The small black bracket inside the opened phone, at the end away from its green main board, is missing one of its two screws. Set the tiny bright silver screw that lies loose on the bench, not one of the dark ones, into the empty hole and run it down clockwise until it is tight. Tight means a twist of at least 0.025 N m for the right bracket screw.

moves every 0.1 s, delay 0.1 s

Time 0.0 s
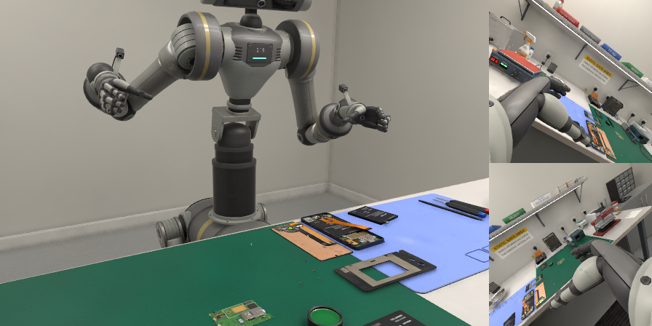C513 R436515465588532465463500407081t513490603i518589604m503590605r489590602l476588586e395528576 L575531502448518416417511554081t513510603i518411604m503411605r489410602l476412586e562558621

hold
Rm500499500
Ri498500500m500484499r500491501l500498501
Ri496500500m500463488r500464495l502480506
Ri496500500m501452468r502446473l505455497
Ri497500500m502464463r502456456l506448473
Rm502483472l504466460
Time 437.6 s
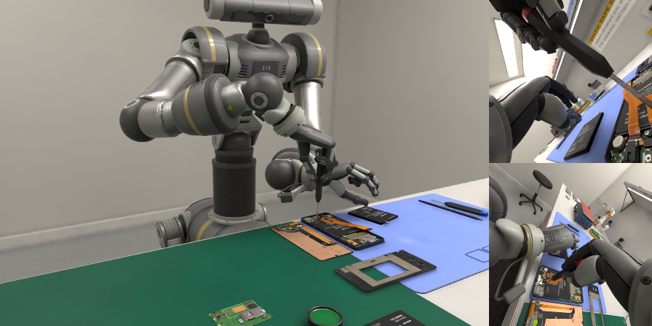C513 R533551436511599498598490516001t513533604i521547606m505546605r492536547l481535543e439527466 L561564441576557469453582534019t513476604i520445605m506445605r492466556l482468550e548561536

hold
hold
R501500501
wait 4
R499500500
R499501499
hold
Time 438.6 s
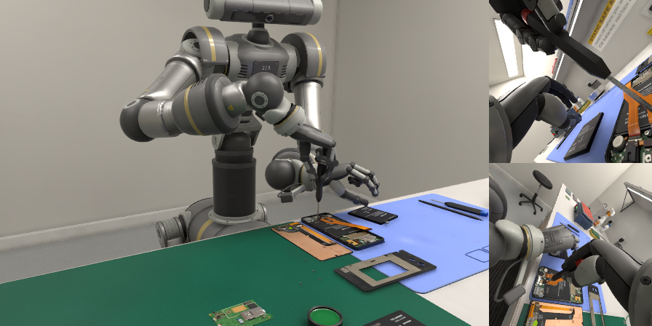C513 R533551436511599498598490516001t513533604i521547606m505546605r492536547l481535543e439527466 L561564441576557469453582534019t513476604i520445605m506445605r492466556l482468550e548561536

R500500500
hold
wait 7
R500501500
R500503500
hold
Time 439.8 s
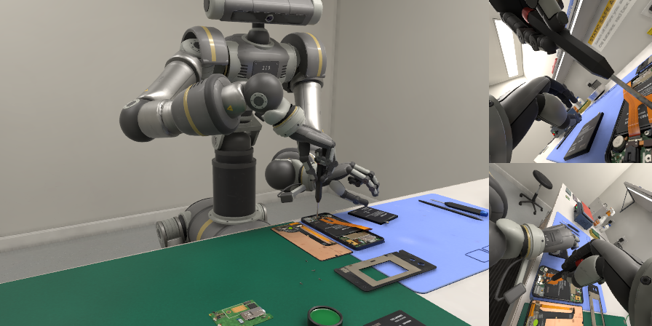C513 R533551436511599498598490516001t513533604i521547606m505546605r492536547l481535543e439527466 L561564441576557469453582534019t513476604i520445605m506445605r492466556l482468550e548561536

hold
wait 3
R501502500501500501500
R502502499502500502500
R502502498503500503500
R501502497502501503500
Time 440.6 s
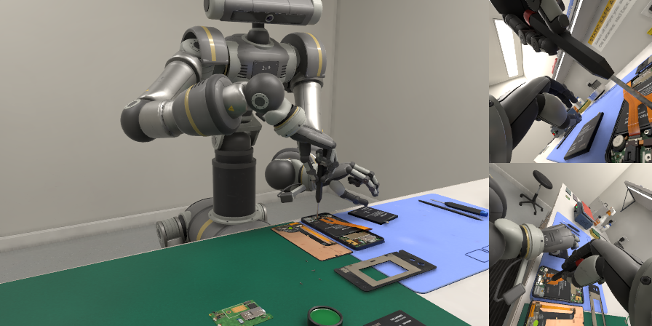C513 R533552436510600499598490515001t513533604i521547606m505546605r492536547l481535543e440527466 L561564441576557469453582534019t513476604i520445605m506445605r492466556l482468550e548561536

R501502498501503502500
R500502500501506500500
R500502501501508500500
R499502500500507500500
R500502500500504500500
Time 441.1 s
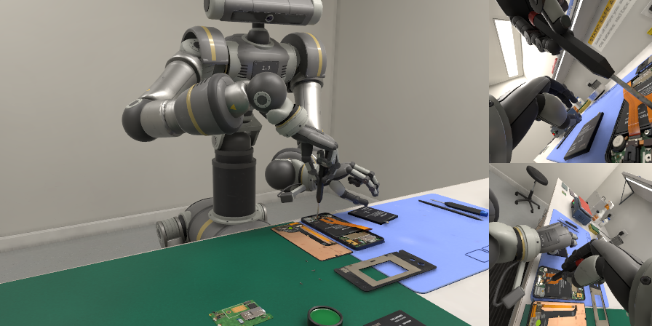C513 R534552435508600501599492507001t513533604i521547606m505546605r492536547l481535543e440527465 L561564441576557469453582534019t513476604i520445605m506445605r492466556l482468550e548561536

hold
hold
hold
R499502500
R497503501499500498500
R495502502497500496500
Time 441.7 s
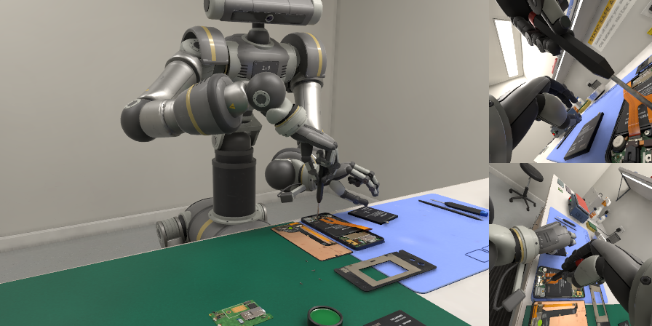C513 R534552435509600501600491504001t513533604i521547606m505546605r492536547l481535543e440527466 L561564441576557469453582534019t513476604i520445605m506445605r492466556l482468550e548561536

R494502503497500495500
R495503502497500494500
R495503502497500494500
R494503503497500495500
R494503503497500495500
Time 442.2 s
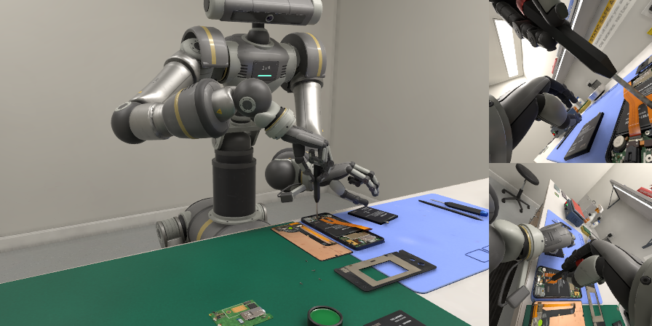C513 R532552436518598495598482504001t513533604i521547606m505546605r492536547l481535543e433529469 L561563441576557469453582534019t513476604i520445605m506445605r492466556l482468550e548561536

R495503503498501495500
R497503502499505496500
R500503501499509498500
R501502502500511500500
R501502502500511500500
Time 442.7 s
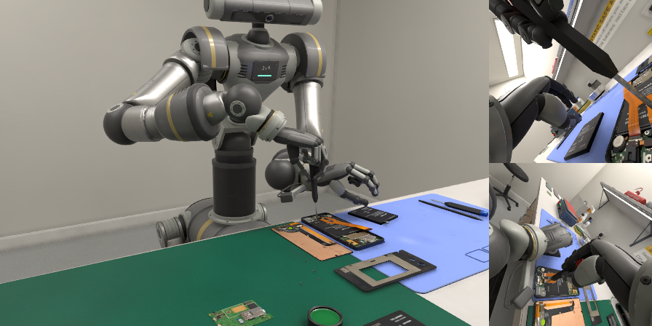C513 R530552437524596489597475497001t513533604i521547606m505546605r492536547l481535543e428530472 L561563441576557469454582534019t513476604i520445605m506445605r492466556l482468550e548561536

R500502501500507500500
hold
hold
R501502498503500501500
R501502495506500501500e505496495
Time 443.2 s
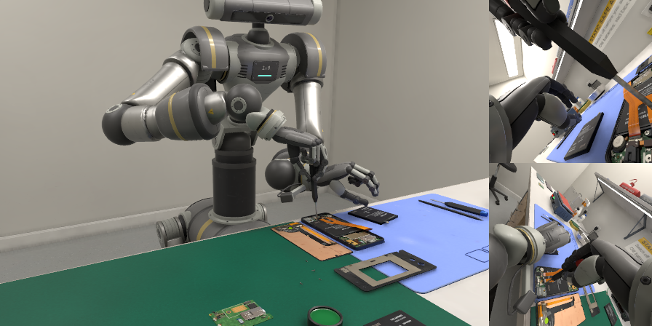C513 R530552437523597488596475488001t513533604i521547606m505546605r492536547l481535543e427530473 L561563441576557469454582534019t513476604i520445605m506445605r492466556l482468550e548561536

R501502494507499501500
R500502494506499501500
R501503494506499502500
R501503494507499502500
R501503494507499501500
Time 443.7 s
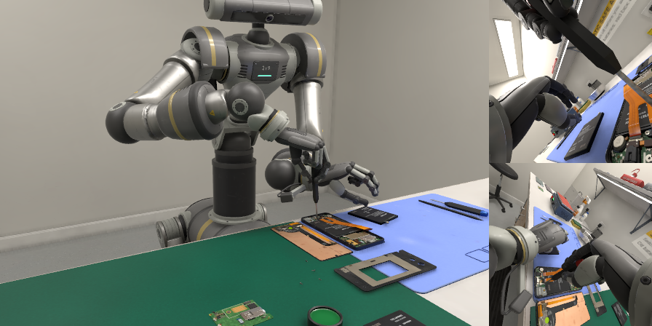C513 R530552435522598500597479487001t513533604i521547606m505546605r492536547l481535543e430529471 L561563441576557469454582534019t513476604i520445605m506445605r492466556l482468550e548561536

R501503494506499501500
R501503496504495501500
R501502499502491501500
R501502499501490500500
R502502499500490500500
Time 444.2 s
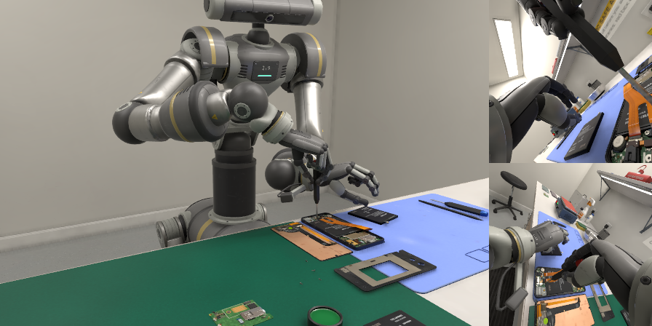C513 R531552433520598509598481494001t513533604i521547606m505546605r492536547l481535543e434529469 L561564441576557469454582534019t513476604i520445605m506445605r492466556l482468550e548561536

R502502499500489500500
R502502500500489501500
R501502499500489501500
R501502499500490500500
R501502500500494500500
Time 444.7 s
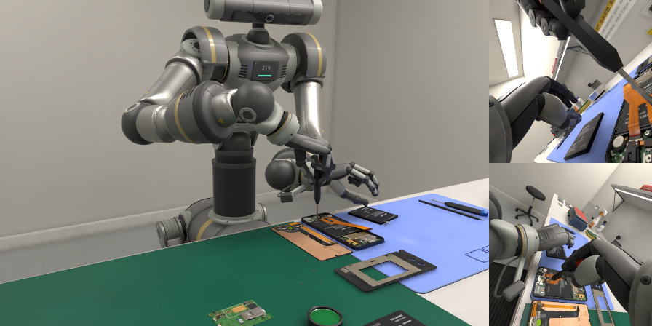C513 R531552432518598512597481513001t513533604i521547606m505546605r492536547l481535543e440529467 L561563441576557469454582534019t513476604i520445605m506445605r492466556l482468550e548561536

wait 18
R500503500
R500503500500499500500
R500503500500496500500
R501503500500493500500
R501503500500491501500
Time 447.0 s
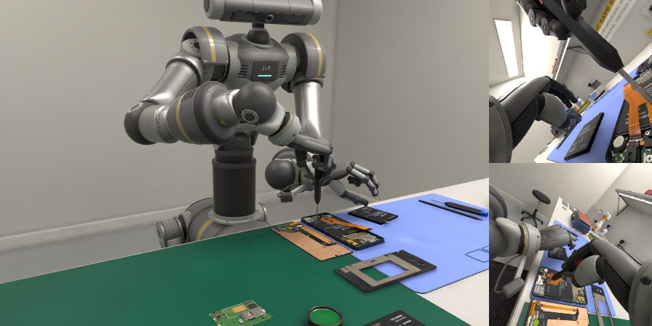C513 R532552432517598513596480518001t513533604i521547606m505546605r492536547l481535543e442529466 L561563441576557469454582534019t513476604i520445605m506445605r492466556l482468550e548561536

R501503500500491501500
R502503500500491500500
R501503500500492500500
R500503501499495500500
R498503502498498499500
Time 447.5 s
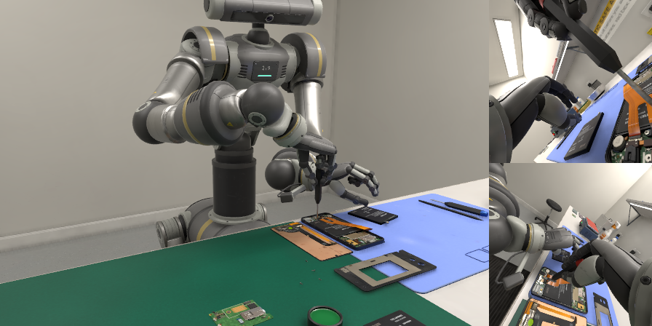C513 R532552432515598516592480533001t513533604i521547606m505546605r492536547l481535543e447528464 L561564441576557469453582534019t513476604i520445605m506445605r492466556l482468550e548561536

R497503503497500498500
R497503503497500498500
R498503503497500498500
R498503503497501497500
R497503503497501497500
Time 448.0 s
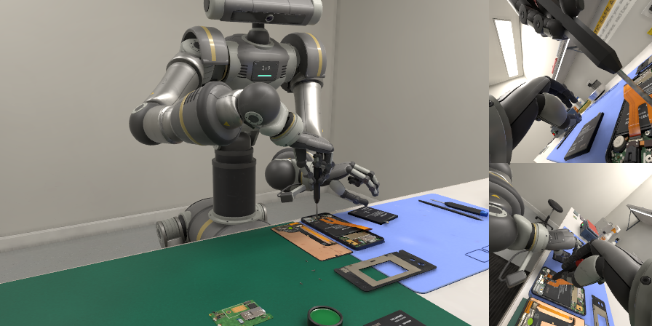C513 R531552433518598511591479535001t513533604i521547606m505546605r492536547l481535543e444529465 L561563441576557469453582534019t513476604i520445605m506445605r492466556l482468550e548561536

R497503503497500498500
R498503503497500498500
R498503503497500497500
R497504503497500497500
R498504503497501498500
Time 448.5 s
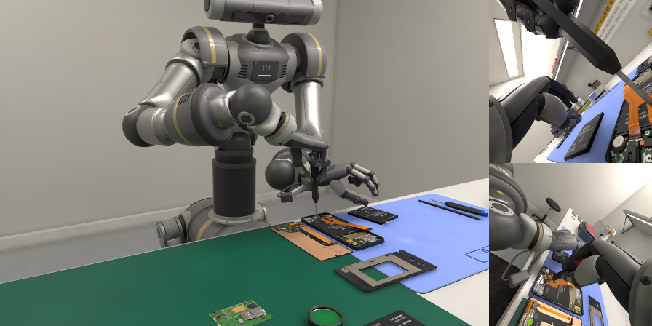C513 R530552435524597505590476536001t513533604i521547606m505546605r492536547l481535543e439530467 L561563441576557469454582534019t513476604i520445605m506445605r492466556l482468550e548561536

R498504503497501498500
R498504503497501498500
R498504502498504499500
R499503502499507500500e489498503
R500503502500509500500
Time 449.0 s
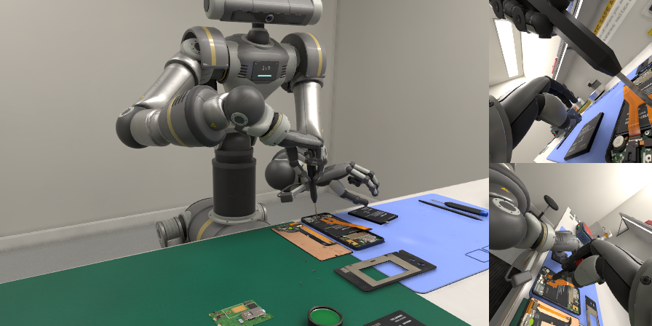C513 R529552436528596499590474534001t513533604i521547606m505546605r492536547l481535543e435531470 L561563441576557469454582534019t513476604i520445605m506445605r492466556l482468550e548561536

R501503501500509500500
R500503502500509500500
R500504502500510500500
R500504502500510501500
R501503501501509501500
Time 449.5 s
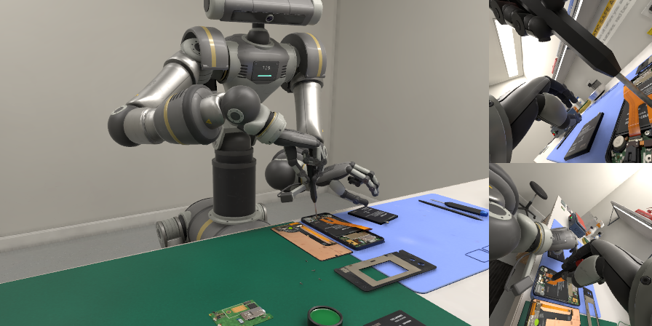C513 R529552437528596494595474518001t513533604i521547606m505546605r492536547l481535543e430531471 L561563441576557469454582534019t513476604i520445605m506445605r492466556l482468550e548561536

R501503501501505500500
hold
hold
hold
R500503501500505500500
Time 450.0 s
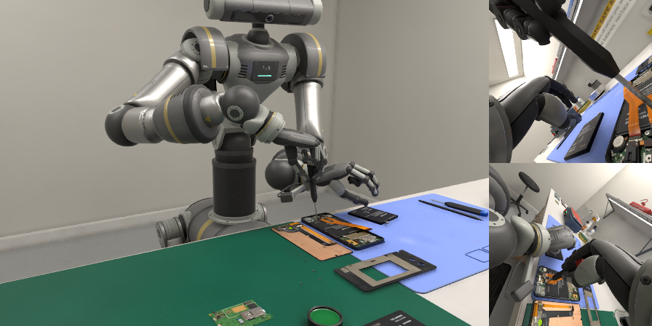C513 R529552437527596492596474511001t513533604i521547606m505546605r492536547l481535543e429531472 L561563441576557469454582534019t513476604i520445605m506445605r492466556l482468550e548561536

R501503502500510500500
R501503502500512500500
R501503501500512500500
R501503502500512500500
R501503502500512501500
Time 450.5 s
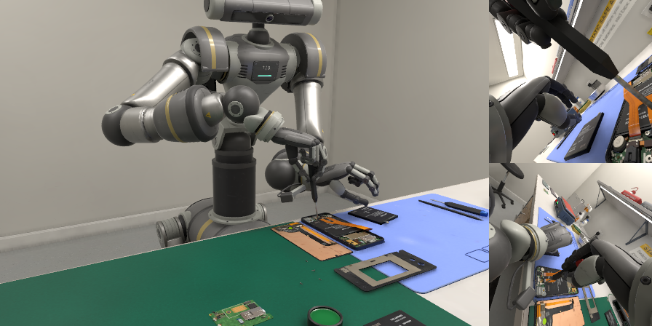C513 R530552438526596487596473493001t513533604i521547606m504546605r492536547l481535543e426531473 L561563441576557469454582534019t513476604i520445605m506445605r492466556l482468550e548561536

R501503502500512501500
R501503502501511500500
R501503501501507500500
hold
hold
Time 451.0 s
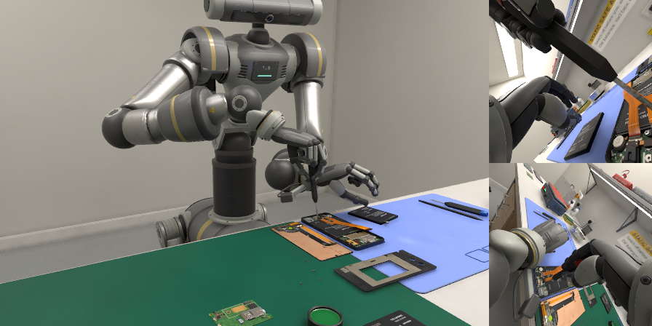C513 R530552438523596484594474477001t513533604i521547606m504546605r492536547l481535543e426532475 L561563441576557469454582534019t513476604i520445605m506445605r492466556l482468550e548561536

hold
R500500500
R500498500
R501498499501497501500
R501498497502494502500
R501499497502494503500
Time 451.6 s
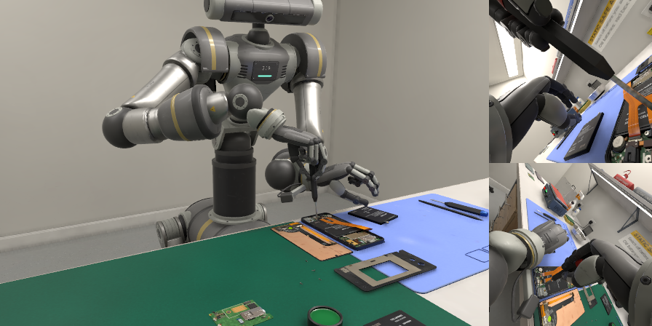C513 R530552438522596485595475479001t513533604i521547606m504546605r492536547l481535543e426532474 L561563441576557469454582534019t513476604i520445605m506445605r492466556l482468550e548561536

R502499497502494503500
R502500497502494503500
R502500497502493503500
R502500498503493503500
R502499498503494503500
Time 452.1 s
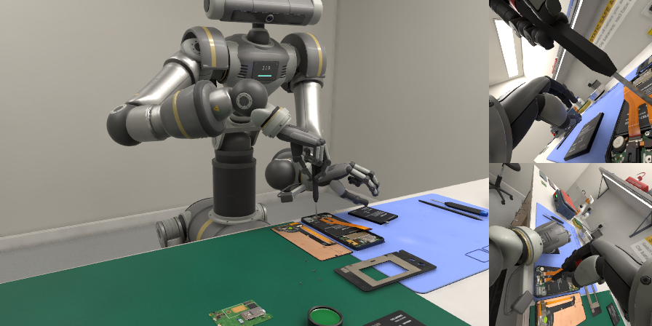C513 R531551437518598491598481490001t513533604i521547606m504546605r492536547l481535543e430530471 L561563441576557469454582534019t513476604i520445605m506445605r492466556l482468550e548561536

R502500498502494503500
R503500498501494503500
R503500498502494503500
R503500498502494503500
R503500498502493503500
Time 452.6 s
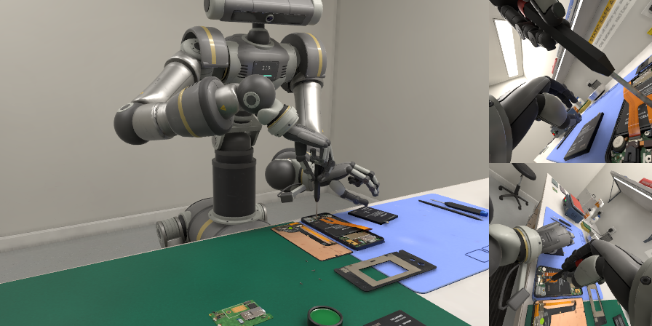C513 R532551436513599497599487501001t513533604i521547606m504546605r492536547l481535543e435529468 L561563441576557469454582534019t513476604i520445605m506445605r492466556l482468550e548561536

R502500498501494503500
R501500499501496502500
hold
hold
hold
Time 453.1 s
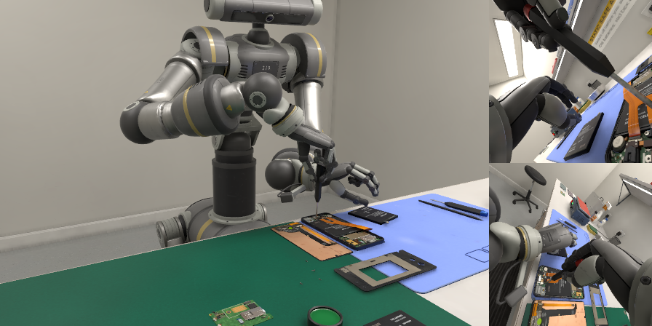C513 R533551435510599500599490508001t513533604i521547606m504546605r492536547l481535543e439528466 L561563441576557469454582534019t513476604i520445605m506445605r492466556l482468550e548561536

hold
R501500499
hold
R501500500
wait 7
R500502500
R500503500
R500503500
